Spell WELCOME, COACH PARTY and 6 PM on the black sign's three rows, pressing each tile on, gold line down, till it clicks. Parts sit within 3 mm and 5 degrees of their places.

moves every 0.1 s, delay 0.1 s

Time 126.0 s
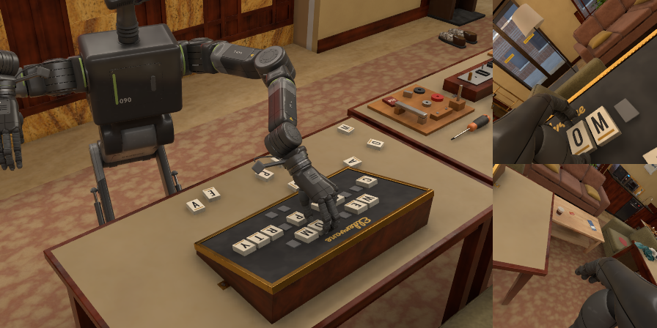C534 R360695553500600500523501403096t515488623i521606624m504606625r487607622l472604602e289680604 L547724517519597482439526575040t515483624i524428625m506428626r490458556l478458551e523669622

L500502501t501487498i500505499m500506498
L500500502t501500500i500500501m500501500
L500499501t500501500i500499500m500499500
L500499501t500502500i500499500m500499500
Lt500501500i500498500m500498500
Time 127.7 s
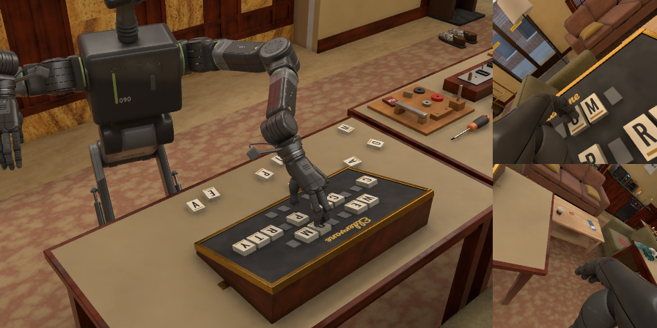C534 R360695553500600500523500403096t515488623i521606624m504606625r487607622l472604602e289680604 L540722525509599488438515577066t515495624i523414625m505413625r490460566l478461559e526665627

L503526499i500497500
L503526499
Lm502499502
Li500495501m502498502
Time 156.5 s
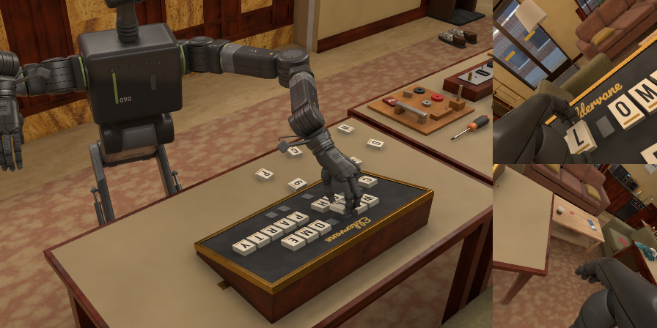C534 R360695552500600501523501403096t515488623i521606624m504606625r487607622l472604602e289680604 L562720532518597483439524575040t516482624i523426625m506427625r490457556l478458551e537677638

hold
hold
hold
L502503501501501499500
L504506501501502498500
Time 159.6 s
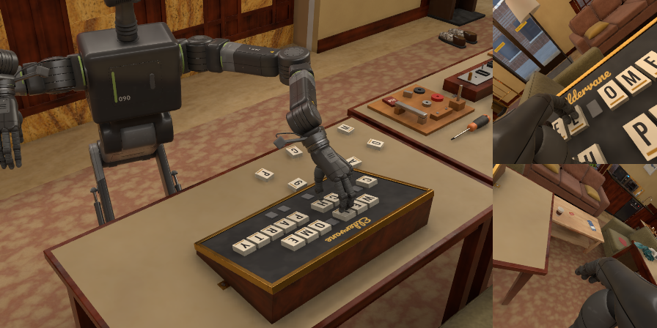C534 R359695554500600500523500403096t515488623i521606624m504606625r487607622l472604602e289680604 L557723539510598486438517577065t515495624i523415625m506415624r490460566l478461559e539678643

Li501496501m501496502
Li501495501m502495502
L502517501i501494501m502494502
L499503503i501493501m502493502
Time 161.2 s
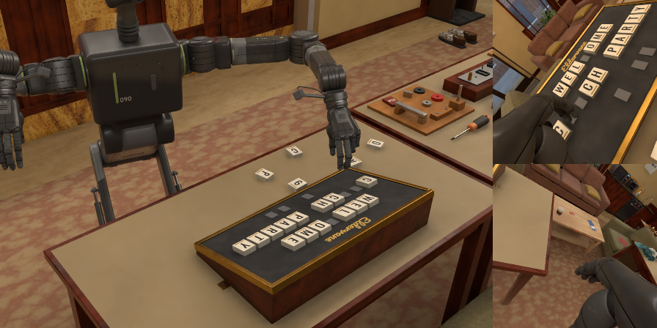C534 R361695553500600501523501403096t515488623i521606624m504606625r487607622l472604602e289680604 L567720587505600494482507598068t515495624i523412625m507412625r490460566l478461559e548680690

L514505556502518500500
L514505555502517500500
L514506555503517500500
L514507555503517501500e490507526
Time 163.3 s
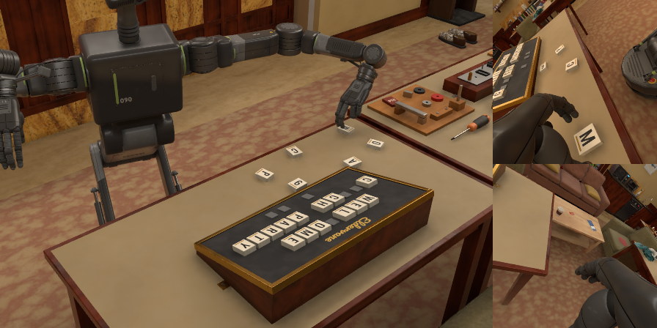C534 R361695553499600500523500403096t515488623i521606624m504606625r487607622l472604602e289680604 L587737671500600500565500576068t515495624i523412625m507412625r490460566l478461559e538686721

L497515496i500506500m500505500
L497517496t500496500i500505500m500505500
L499513498t500496500i500505500m500505500
L499507499t500496500i500505500m500505500
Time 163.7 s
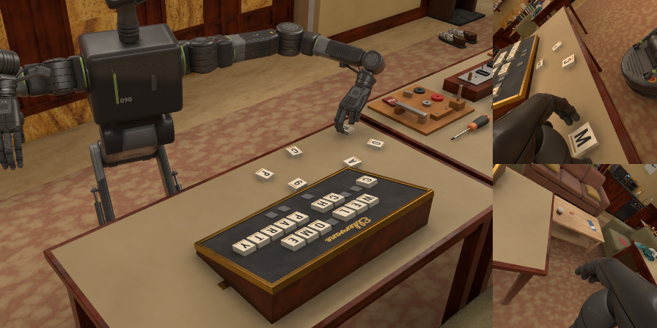C534 R361695553499600500523500403096t515488623i521606624m504606625r487607622l472604602e289680604 L586743670500600500565500576055t515489624i523420625m507418626r490460566l478461559e538687720

L500503499t500496500i500504500m500505500
L499501499t500496500i500504500m500505500
Lt500496500i500504500m500505500
Lt500496500i500504500m500505500
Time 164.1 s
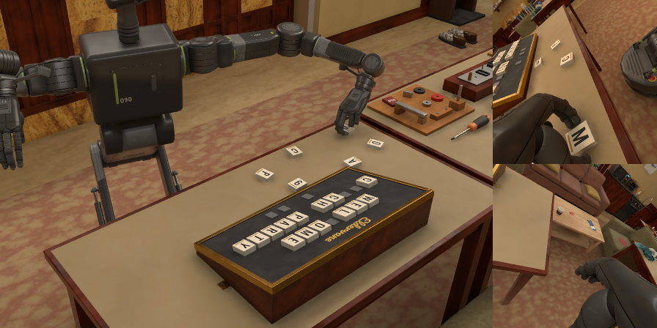C534 R361695553499600500523500403096t515488623i521606624m504606625r487607622l472604602e289680604 L586745670500600500565500576044t515485624i523425625m507425626r490460566l478461559e538687720

Lt500496500i500504500m500506500
Lt500496500i500504500m500506500
Lt500495500i500504500m500506500
Lt501500500i500504501m500501500
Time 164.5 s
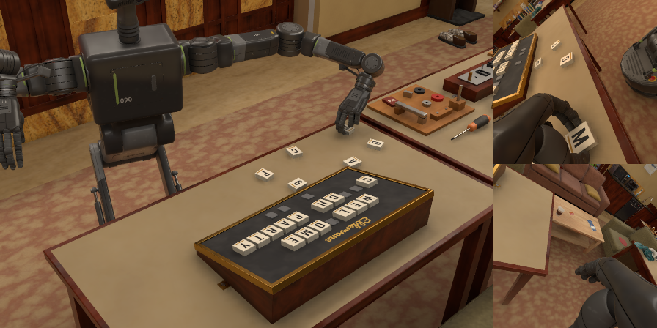C534 R361695553499600500523500403096t515488623i521606624m504606625r487607622l472604602e289680604 L586745670500600500565500576034t515480625i523430625m507432626r490460566l478461559e538687720

Li500504500
Lt500490498i500502499m499505498r500500499
Lt501480496i499505498m499509497r500500497l501499498
Lt502474493i499509497m499512495
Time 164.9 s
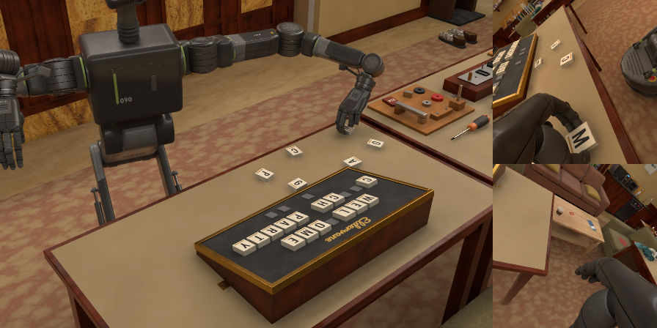C534 R361695553499600500523500403096t515488623i521606624m504606625r487607622l472604602e289680604 L586745670500600500565500576032t515480624i524432625m506433625r490460565l479461559e538687720

L499499498t502477494r500500497l501499497
Lt501477494i499511497m500513495r500500497
Lr500500497l500500498
Lr500500497l500500498
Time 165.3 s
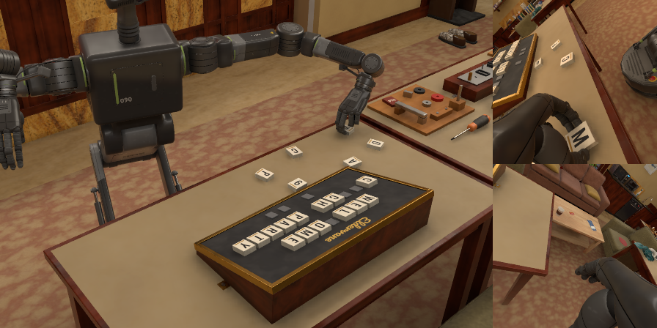C534 R361695553499600500523500403096t515488623i521606624m504606625r487607622l472604602e289680604 L586745670500600500565500576031t515478624i523432625m506433625r490460561l479460556e538687720

hold
Lr500499497l500499498
L500494499500499500500
L499484499500498500500l500499498
L493475488499490500500r499499498l500499498e494505512
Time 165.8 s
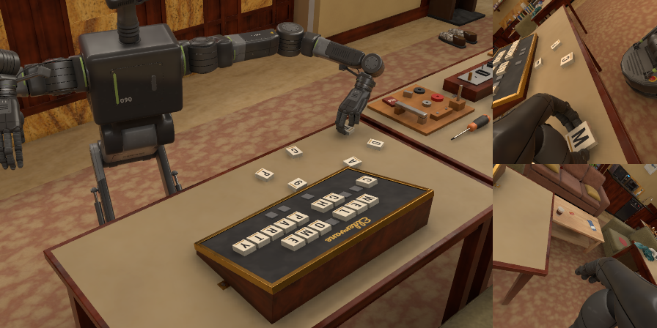C534 R361695553499600500523500403096t515488623i521606624m504606625r487607622l472604602e289680604 L586744670500600500565500576031t515478624i523432625m506433625r491459558l479459553e538687720

L483472470498477499500
L474475454497467499500
L469481448497463499500
L468485446496463499500
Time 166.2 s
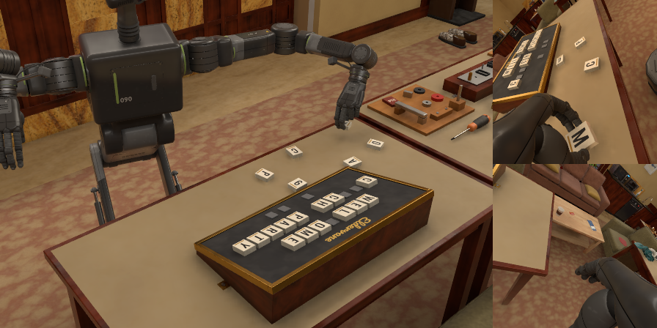C534 R361695553499600500523500403096t515488623i521606624m504606625r487607622l472604602e289680604 L581735660501600499542501591031t515478624i523432625m506433625r490458556l478458551e533688728

L470488447496464499500
L472491450496466500500
L474493453496469500500
L475494456496471500500
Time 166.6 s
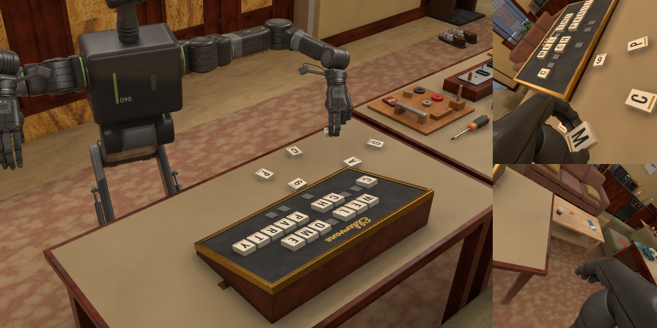C534 R360695553499600500523500403096t515488623i521606624m504606625r487607622l472604602e289680604 L569730639504600496493505600031t515478624i523432625m506433625r490458556l478458551e530686732

L475495457496471501500
L475495457496471501500
L475495455495470501500
L474495452495467501500
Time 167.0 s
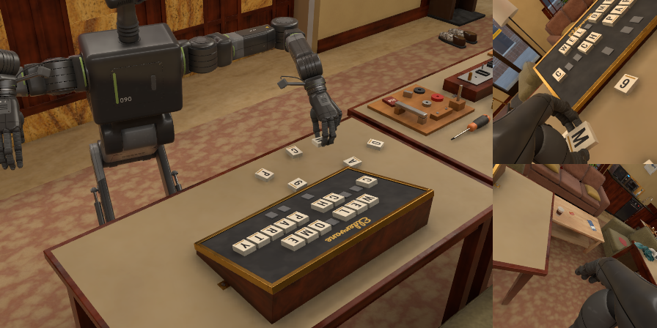C534 R360695553499600500523500403096t515488623i521606624m504606625r487607622l472604602e289680604 L558728621506600493454509588031t515478624i523432625m506433625r490458556l478458551e536683724

L473494449494465501500
L471495445494463501500
L470496444494463502500
L469497443493462503500e503499395
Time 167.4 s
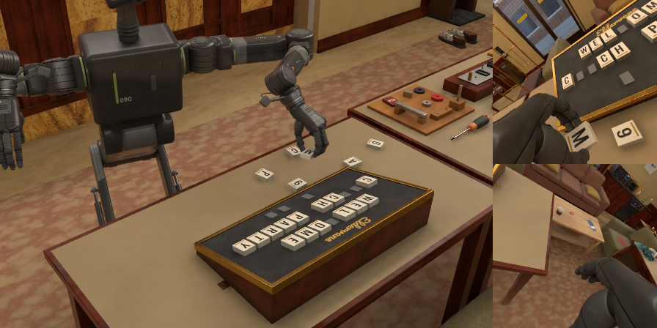C534 R361695553499600500523500403096t515488623i521606624m504606625r487607622l472604602e289680604 L548726601509599489419514556031t515478624i523432625m506433625r490458556l478458551e547684696

L469497444493462503500e490497398
L469498445493462503500e477496402
L468500445494463504500e466490408
L469501445493463504500e457480417
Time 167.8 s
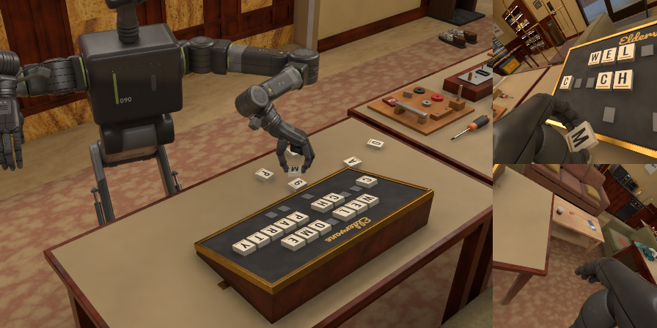C534 R361695552499600500523501403096t515488623i521606624m504606625r487607622l472604602e289680604 L535725577512598485401513506031t515478624i523432625m506433625r490458556l478458551e544684654

L470501445492464504500e450475427
L472503448492466504500e444478435
L476506454493470504500e444486447
L484508467495479503500e455492463
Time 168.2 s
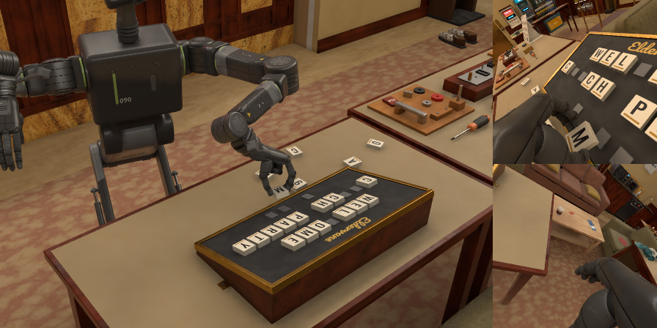C534 R360695552499600501523501403096t515488623i521606624m504606625r487607622l472604602e289680604 L523726554515597482410505456031t515478624i523432625m506433625r490458556l478458551e525676623

L493508481497490501500e473499480
L499505492
hold
hold
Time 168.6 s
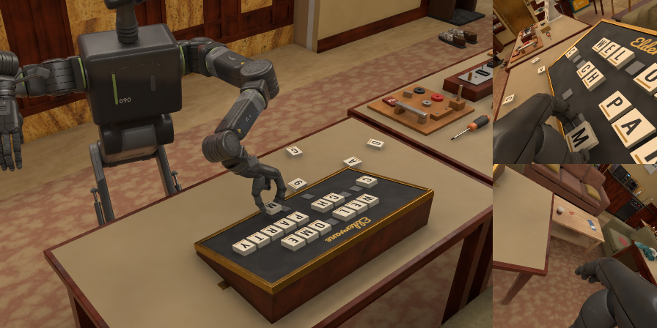C534 R360695552500600501523501403096t515488623i521606624m504606625r487607622l472604602e289680604 L518730544516597481421501439031t515478624i523432625m506433625r490458556l478458551e512674612

hold
hold
hold
hold
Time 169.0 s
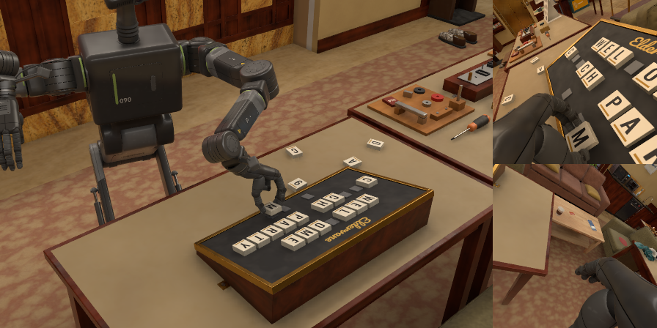C534 R360695552500600501523501403096t515488623i521606624m504606625r487607622l472604602e289680604 L518730544516597480421501439031t515478624i523432625m506433625r490458556l478458551e512674612

L502499503
hold
hold
hold
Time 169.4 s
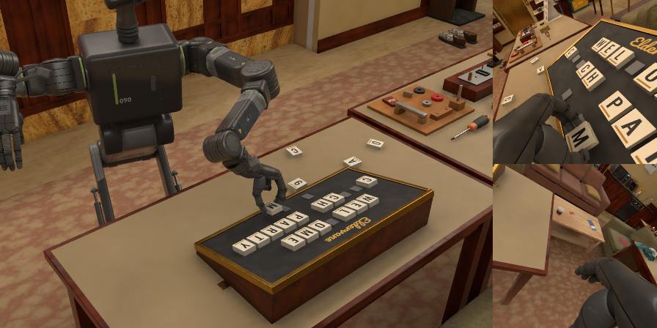C534 R360695552500600501523501403096t515488623i521606624m504606625r487607622l472604602e289680604 L519730544516597480421501439031t515478624i523432625m506433625r490458556l478458551e512674613

L500504501
L500508501
L501510501
L502507500
L502506500
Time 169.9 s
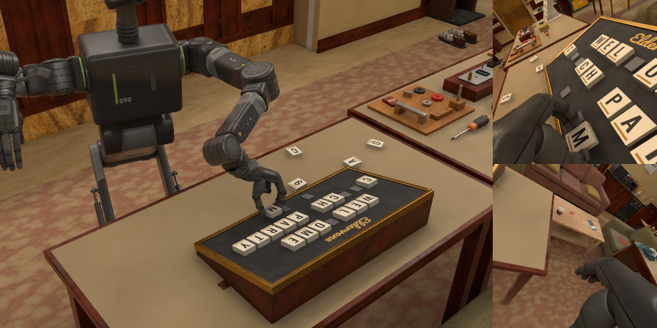C534 R360695552500600501523501403096t515488623i521606624m504606625r487607622l472604602e289680604 L519733544516597480420501439031t515478624i523432625m506433625r490458556l478458551e512676613

L501504500
L501503501
hold
hold
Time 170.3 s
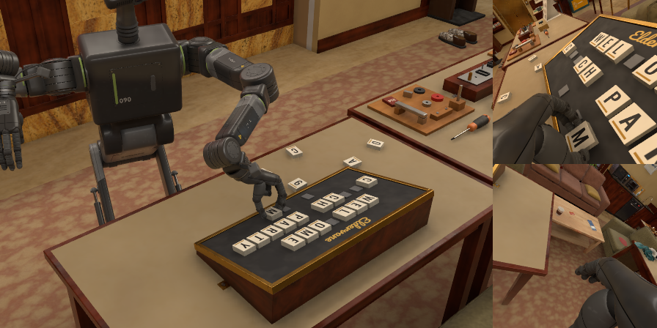C534 R360695552500600500523501403096t515488623i521606624m504606625r487607622l472604602e289680604 L519734544516597480421501439030t515478624i523433625m506433625r490458556l478458551e512677612

L501500501t500488498i499505499m500506499
L501498501t501500500i500500501m500501500
Lt500501500i500499500m500499500
Lt500501500i500499500m500499500
L500499502t500501500i500498500m500498500
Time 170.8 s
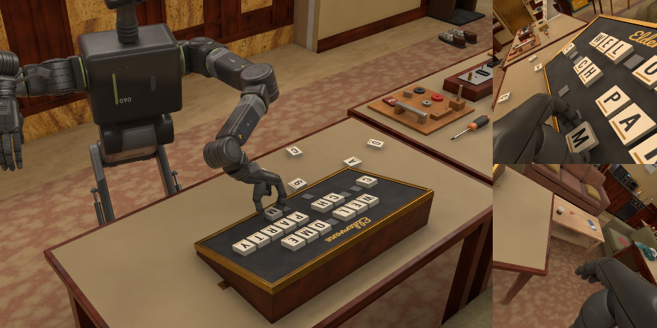C534 R360695552500600501523501403096t515488623i521606624m504606625r487607622l472604602e289680604 L519734544516597480420501439034t515481624i523431625m507432626r490458556l478458551e512677612

L500497502t500502500i500497500m500497500
L499491503t500508500i500491500m500489500r500500503l501502502
L497484503499500501500t500512500i500486500m500485500r500501503l501503503
L491485498497500503500t500511500i500486500m500486500r500501507l500502505
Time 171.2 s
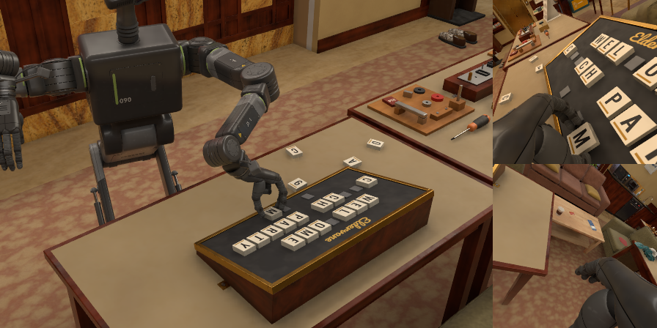C534 R360695552500600501523501403096t515488623i521606624m504606625r487607622l472604602e289680604 L519732544516597480421501439047t515486625i523424626m507424626r490458558l479460552e512676612

L484490492495500506500t500506500r500501505
L481497487494501508500r500500504
L483501486494501507500r500500502l501500502e493500496
L491506490496500504500r500500502
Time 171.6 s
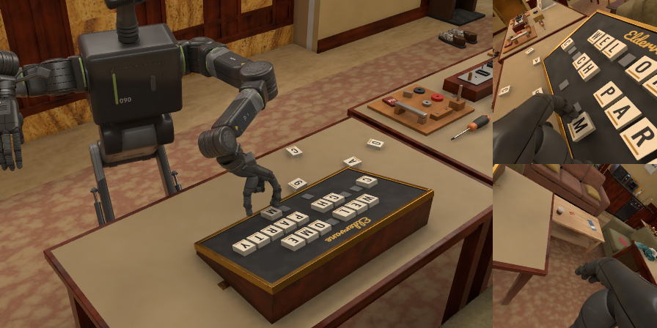C534 R360695552500600501523501403096t515488623i521606624m504606625r487607622l472604602e289680604 L512729540508596474420490440066t515494625i523413625m507413626r490459564l478461557e511675612

L498510495498500502500r500500502l501500502
L503516498
L504522497l500500501
L503522496m499498501l500500501
